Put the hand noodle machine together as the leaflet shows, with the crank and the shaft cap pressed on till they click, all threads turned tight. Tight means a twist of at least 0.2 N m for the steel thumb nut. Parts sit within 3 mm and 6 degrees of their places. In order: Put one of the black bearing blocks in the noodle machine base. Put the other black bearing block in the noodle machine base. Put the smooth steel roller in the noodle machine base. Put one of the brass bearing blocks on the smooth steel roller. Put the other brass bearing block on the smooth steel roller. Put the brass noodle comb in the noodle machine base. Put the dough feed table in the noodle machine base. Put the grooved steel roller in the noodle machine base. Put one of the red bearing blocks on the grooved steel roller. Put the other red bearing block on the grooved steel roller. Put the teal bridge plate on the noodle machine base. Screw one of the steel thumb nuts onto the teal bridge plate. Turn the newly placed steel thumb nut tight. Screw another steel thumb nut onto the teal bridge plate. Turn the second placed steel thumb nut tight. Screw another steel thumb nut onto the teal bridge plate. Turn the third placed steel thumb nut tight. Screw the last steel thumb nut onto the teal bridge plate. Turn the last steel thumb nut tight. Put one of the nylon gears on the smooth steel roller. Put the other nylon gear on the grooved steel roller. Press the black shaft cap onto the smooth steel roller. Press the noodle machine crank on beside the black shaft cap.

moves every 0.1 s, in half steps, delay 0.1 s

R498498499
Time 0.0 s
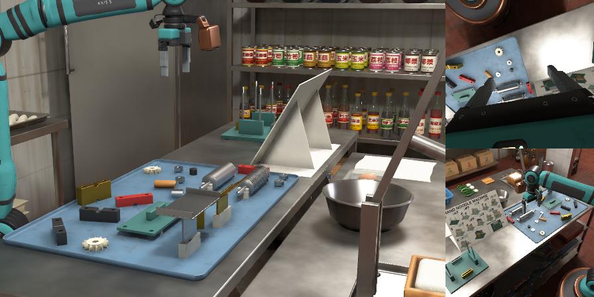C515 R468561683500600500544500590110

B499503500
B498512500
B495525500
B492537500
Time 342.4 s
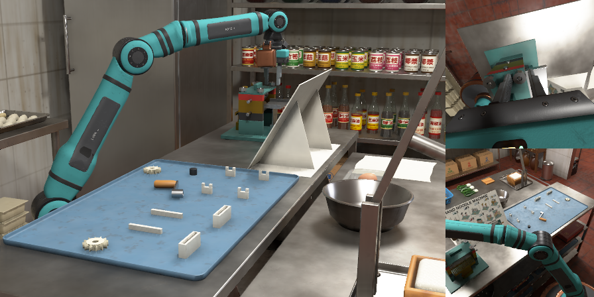C515 R549586808500600500597500477034

R496496500499352497500
R496496500501352498500
R496496498500352500500
R498498499500352500500
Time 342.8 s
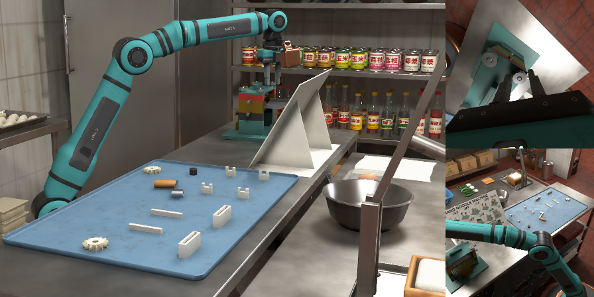C515 R548586808500600500582500557034

R498498499500352500500
R496496498501352498500
R496496498501352498500
R496496498501352498500
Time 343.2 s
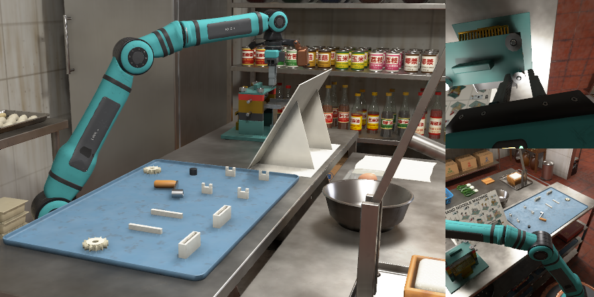C515 R549586808500600500513500599034

R498496499500352500500
R498498499500352500500
R498496499500352500500
R496496498500352500500
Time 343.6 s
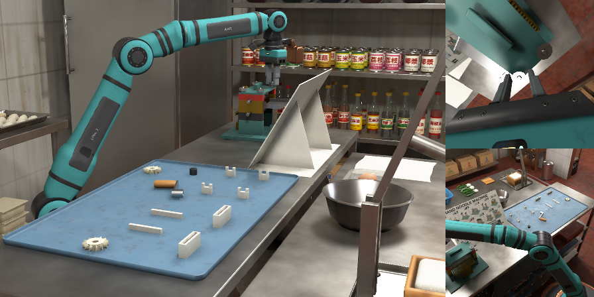C515 R549586808500600500435501576034

R496496498500352500500
R496498498500352500500
R498498499500352500500
R498496499499352502500
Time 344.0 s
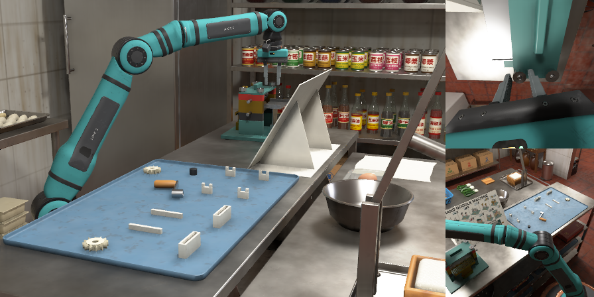C515 R548586808501600500400501502034

R498496499499352502500
R498496499499352502500
R498496499500352500500
R496496498500352500500
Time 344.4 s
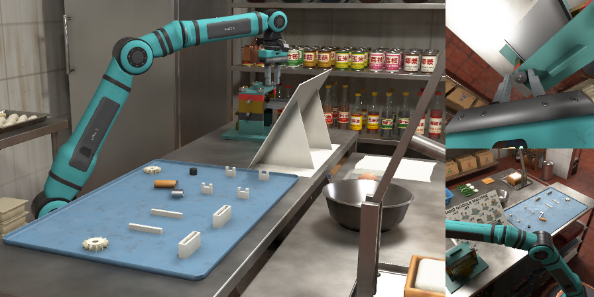C515 R549586808500600500431500427034

R496496500500352500500
R496498500500360500500
R498498499500400500500
R498498499498444499500
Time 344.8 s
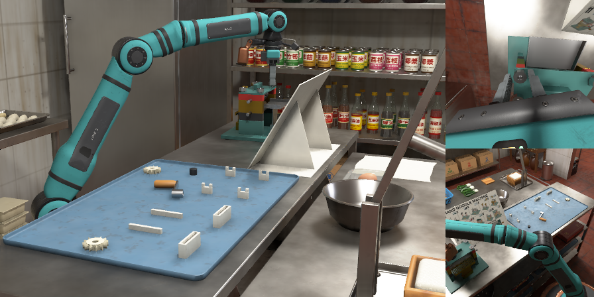C515 R548586808500600500505500400034

hold
R496496500498494499466
hold
R496496498500500500500
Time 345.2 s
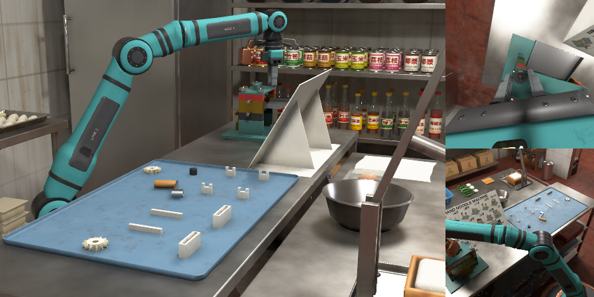C515 R549586808500600500521500402026

hold
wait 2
R497496501500546500500
R497496501500594500500
R497496501502630501500
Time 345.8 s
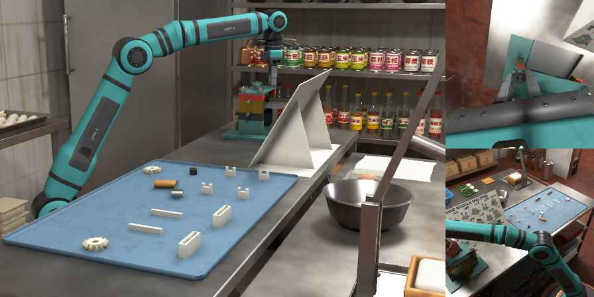C515 R549586808500600499510499400025

R497496501503644499500
R497496501503648499500
R497496501501648498500
R497496501501648498500
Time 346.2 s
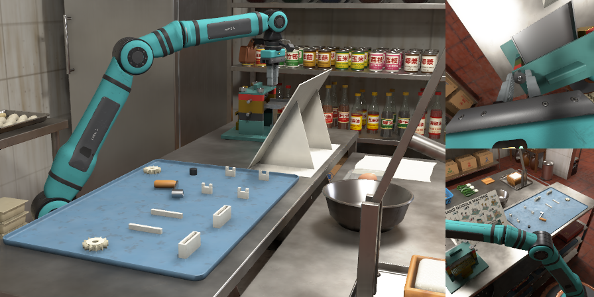C515 R549586808500600499436500423024

R497496501501648498500
R497496501501650498500
R497496501501650498500
R497496501501650498500
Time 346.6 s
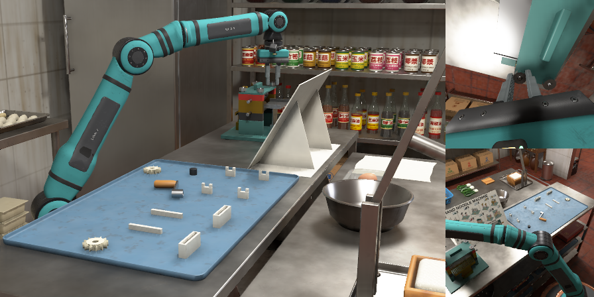C515 R548587807500600499400500495024

R497496501501650498500
R499496502501650498500
R499496502501650498500
R499496502499650497500
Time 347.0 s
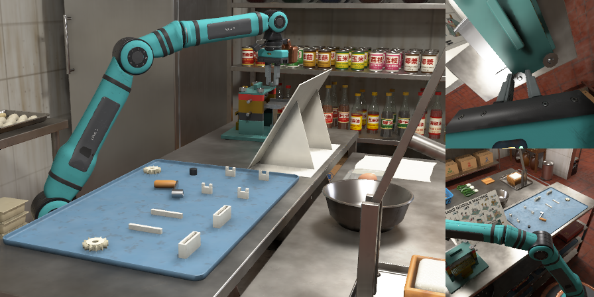C515 R548587808499600500430500571024

R499496502499650497500
R499494502499648497500
R499494502499648497500
R499494502499650497500
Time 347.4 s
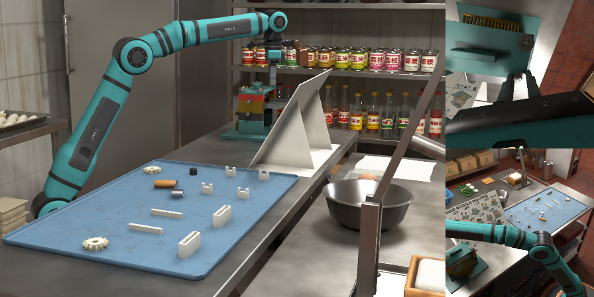C515 R548587808499600500505500600024

R500494500498650499500
R500494500498650499500
R498494499498650499500
R498494499498650499500
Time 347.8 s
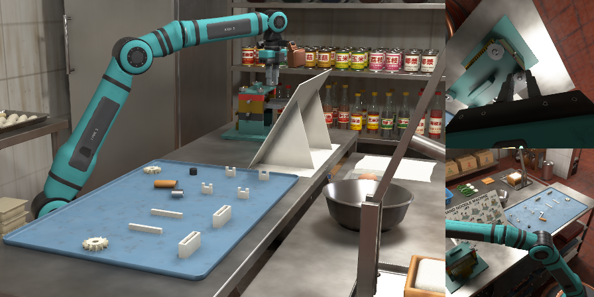C515 R548587808500600500578500563024

R498494499500650500500
R498494499500648500500
R498494499500648500500
R498494499500648500500
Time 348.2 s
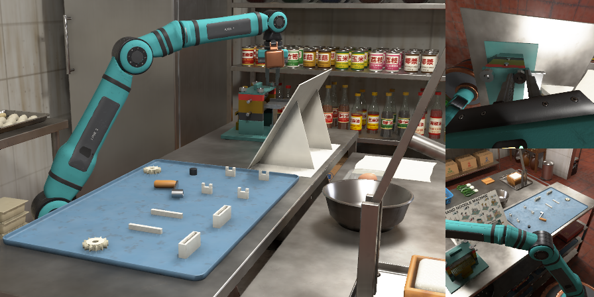C515 R548587808500600500599500485024

R498494499500642500500
R497494501500602500500
R497494501500558500510
hold
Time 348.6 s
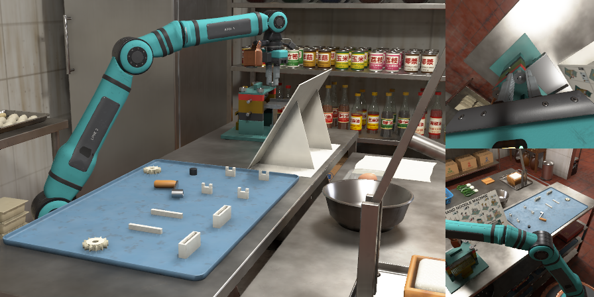C515 R549587808500600500565500424024

hold
hold
R496496498500492500500
R496496498500454500500
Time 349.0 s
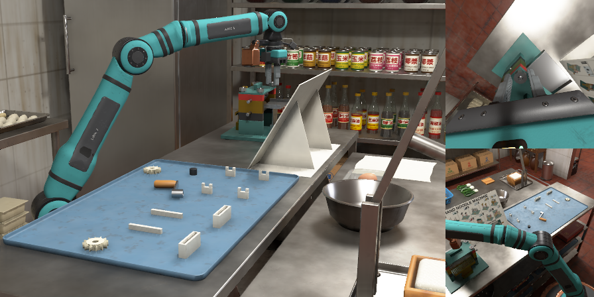C515 R549586808500600500560500420034

R496496498500412500500
R496498498500378500500
R496498498500364500500
R498496499500360500500
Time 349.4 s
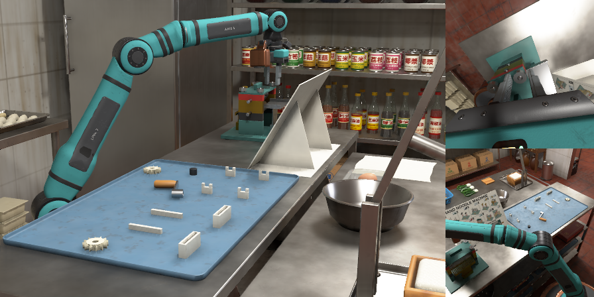C515 R549586808500600500590500457034

R498496499500358500500
R498496499500356500500
R496498498501356498500
R496496498501358498500
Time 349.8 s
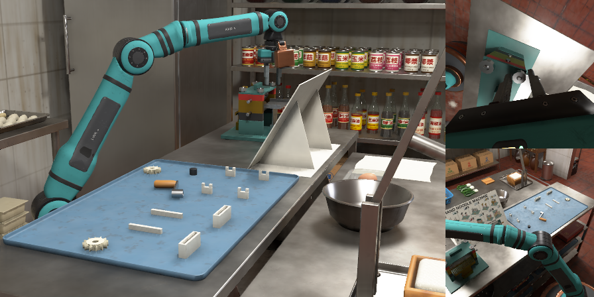C515 R549586808499600500594501535034

R496496500501358498500
R496496500501358498500
R497496501500356500500
R496496498500356500500
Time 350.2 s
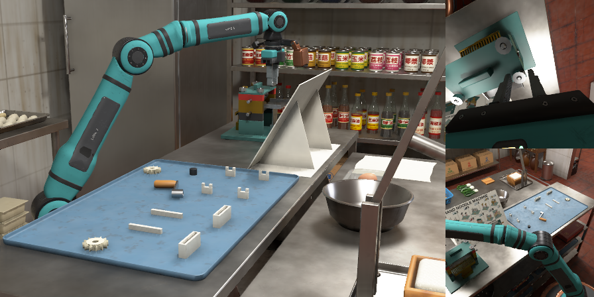C515 R548586808500600500540500592034

R498496499500358500500
R496498498501358498500
R496496498501358498500
R496496498500358500500
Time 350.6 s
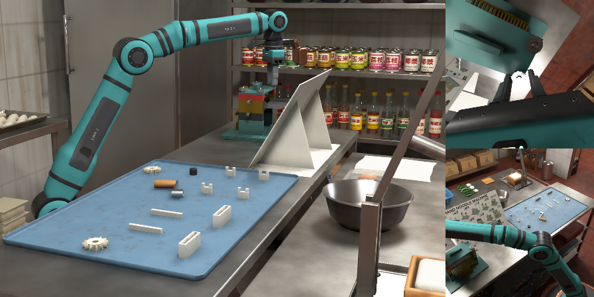C515 R548586808500600500461500592034

R498496499500356500500
R498498499500356500500
R498498499500356500500
R496496498500358500500
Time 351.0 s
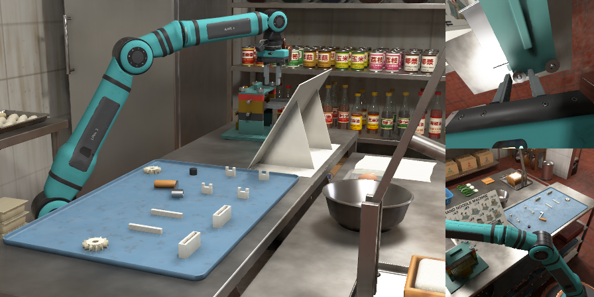C515 R549586808500600500406500535034

R498496499500366500500
R498496499500402500500
hold
hold
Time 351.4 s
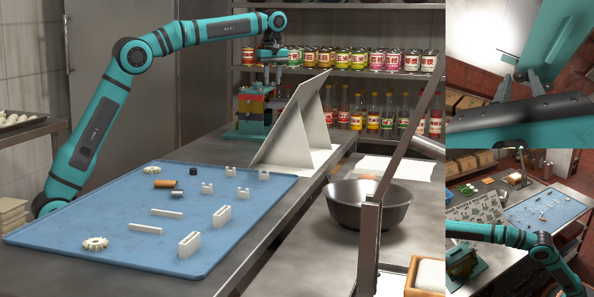C515 R549586808501600500405501468034

R496498498500494500466
hold
hold
hold
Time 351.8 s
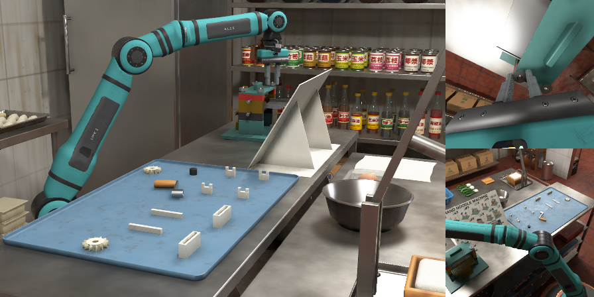C515 R548586808501600500407500463026

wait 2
R498496499500544500500
R498496499500588500500
R498496499500622500500
R498496499500634500500
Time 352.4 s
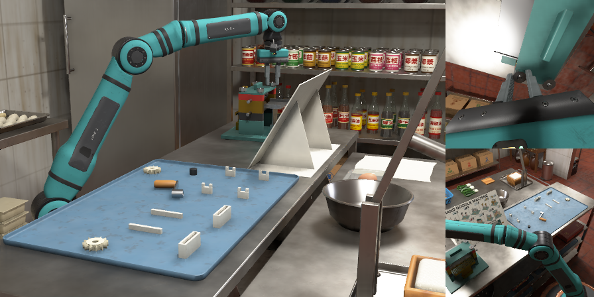C515 R548586808500600500400500490026

R498496499500636500500
R498496499500638500500
R498496499501638498500
R497496501501638498500
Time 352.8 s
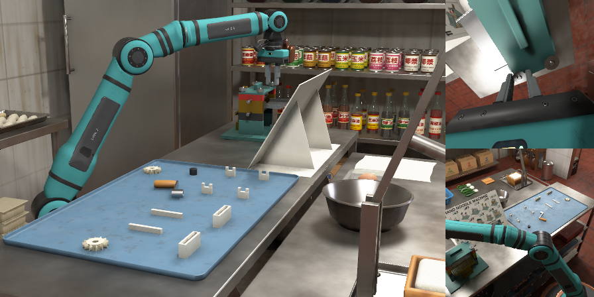C515 R549586808500600499422500562026

R496496500501638498500
R496496500501638498500
R496496500501638498500
R496496500501638498500
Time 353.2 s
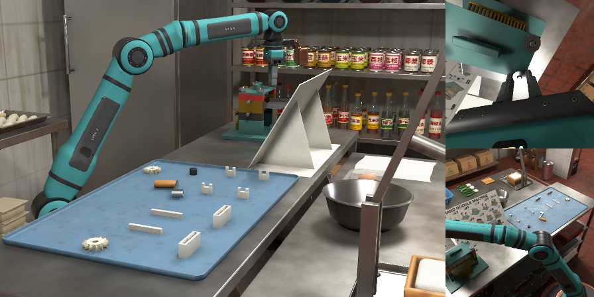C515 R549586808500600500489500599026

R497496501500640500500
R497496501500632500500
R497496501500596500500
hold
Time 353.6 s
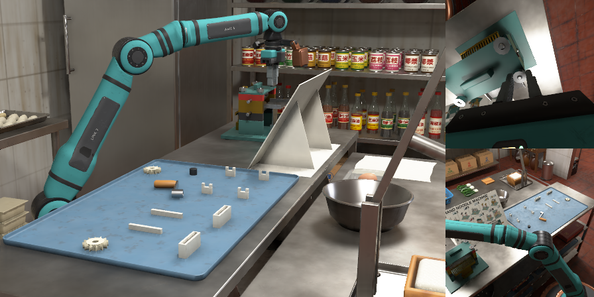C515 R549586808500600500560500580026

hold
hold
R497496501501504498500
hold
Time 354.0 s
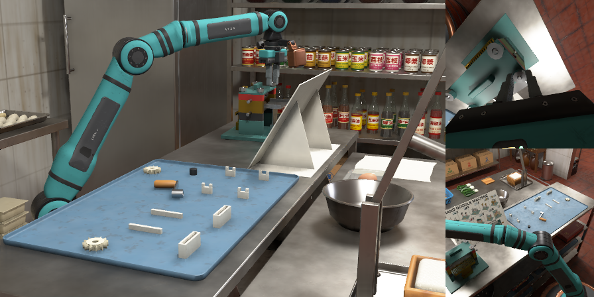C515 R549586808500600499571501570026

hold
hold
R497496501503546499500
R497496501503586499500
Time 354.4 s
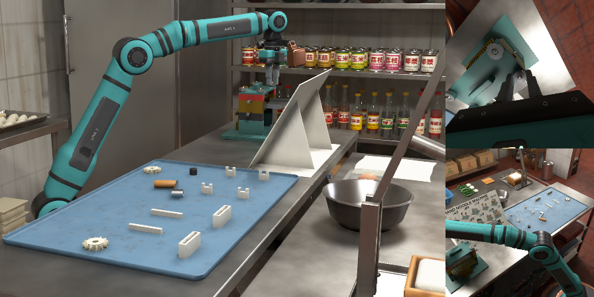C515 R548586808500600499572500569026

R497496501500584500500
R497496501500552500500
hold
hold
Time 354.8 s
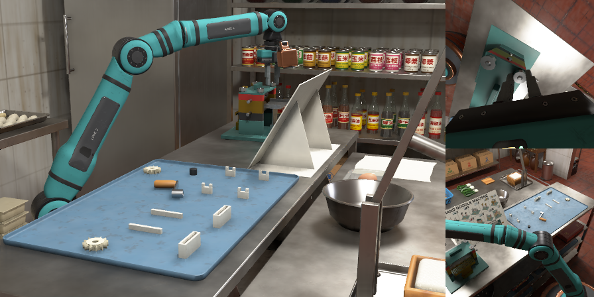C515 R548586808500600500593500536024

hold
hold
R498496499500536500500
R498496499500562500500
R498496499500562500500
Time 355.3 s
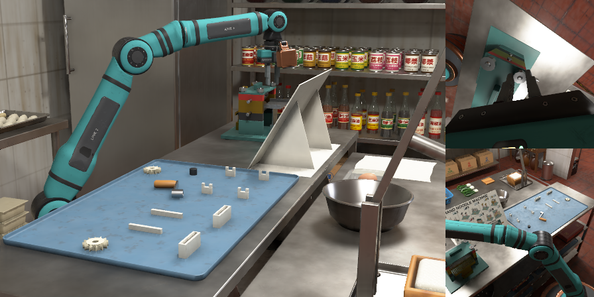C515 R548586808500600500595500532024

hold
hold
hold
hold
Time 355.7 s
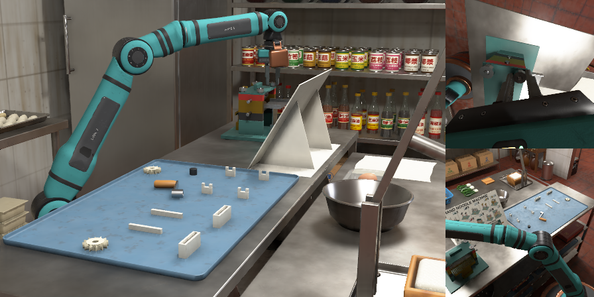C515 R548586808500600500600500508025

R498496499501504498500
hold
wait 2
R498496499500502500510
hold
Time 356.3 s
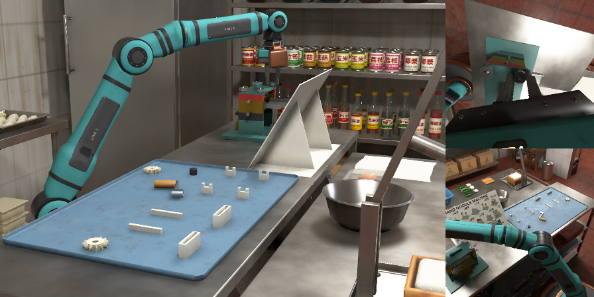C515 R548586808500600500600500507025

hold
hold
hold
hold
R496476498
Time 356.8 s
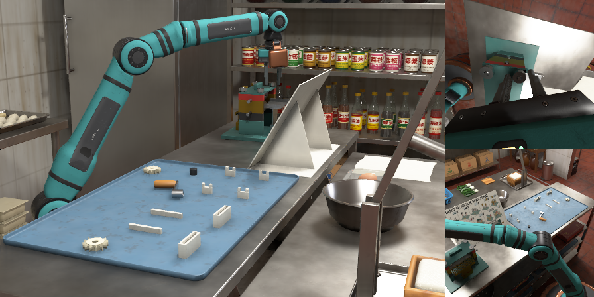C515 R549586808500600500600500506035

R494450495
R485420481497500496500
R471406460496498495503
R448426426489494494500
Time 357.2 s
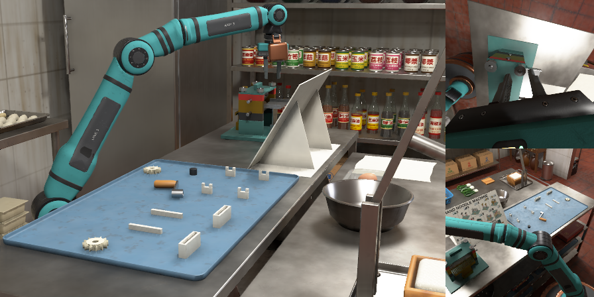C515 R548579806500600499600500506035

R430458396486490493503
R416496375482488491500
R408518365482488491500
R407532362480488490500
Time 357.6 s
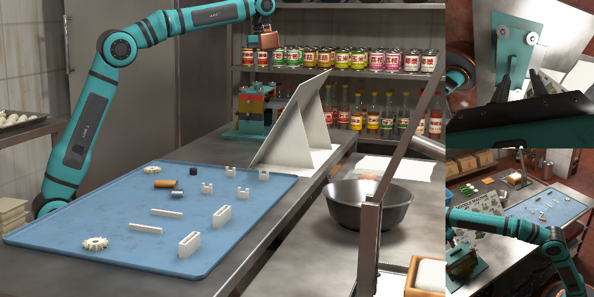C515 R537573790505600492599496511040

R408536360480488492504
R407538362480488492500
R405538361480488492500
R405538361480488492500
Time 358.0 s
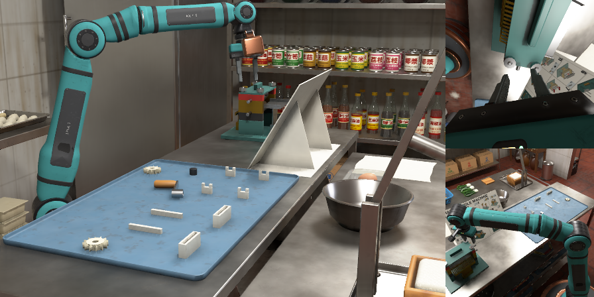C515 R523579768510598482598493519044

R405536361477488493505
R407536362477490493500
R407536362479490493500
R407536362479490493500
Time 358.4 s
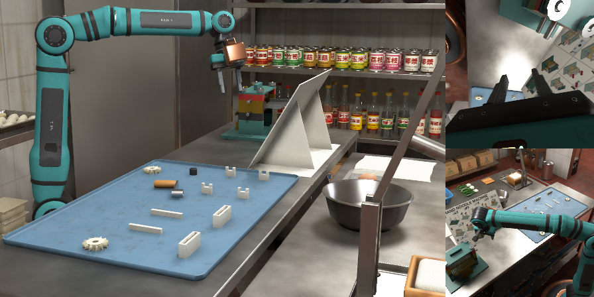C515 R508585745516595472596491526049

R406536359479488493505
R407536362477488493500
R407534362476488494500
R407534362478490495500
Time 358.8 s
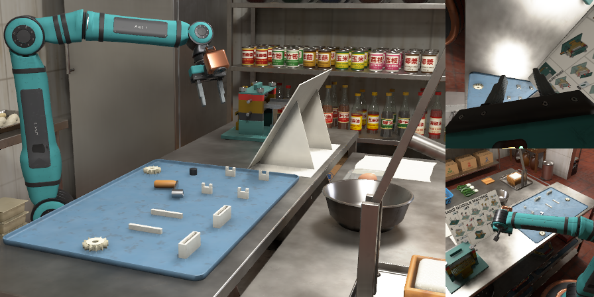C515 R493592723522590462594491533054

R407534362478490495504
R407536362478490495500
R407536362476490494500
R407534362476490494500
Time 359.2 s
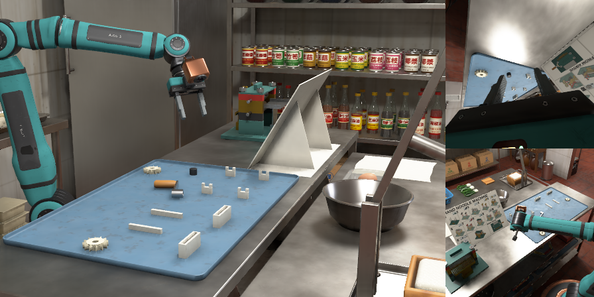C515 R479598700527584454592493540058

R407534362475492496505
R407534362477492497500
R408536365477492497500
R416540375478492495500
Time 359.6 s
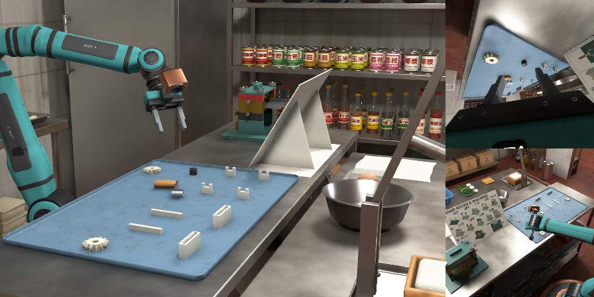C515 R464604678531577445589496545063

R425546392479494496500
R448552426486496497500
R472554458
R489538483
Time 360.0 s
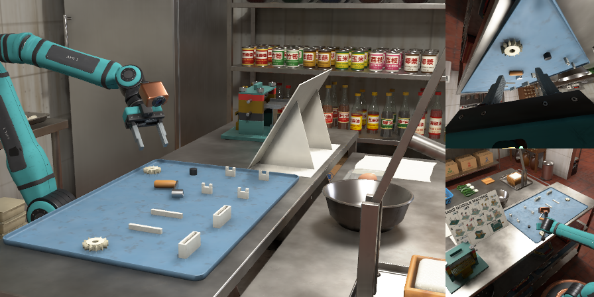C515 R453612661535571439587499549063

hold
R498506499
hold
hold
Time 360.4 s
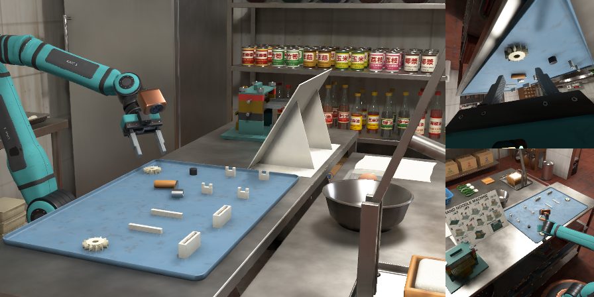C515 R452616660535571438587499549063

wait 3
R502498501
hold
hold
R499500502
hold
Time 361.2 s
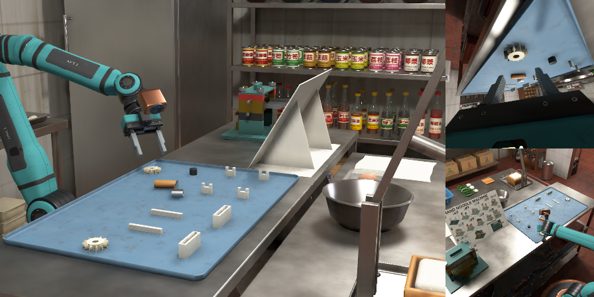C515 R453616660535571438587499549063

hold
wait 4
R498512499
R498528499
R500544500
